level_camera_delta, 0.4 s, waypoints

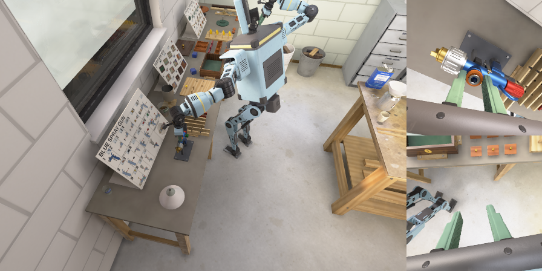R 488 917 1923, -33 94 2, 3 -1 100, 40. L -133 1083 812, 1 100 1, -5 -1 100, 27. Base. Camera 2079, 0 79 61, 100 -1 0

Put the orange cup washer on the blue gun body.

L500506500500500500495 B500500500
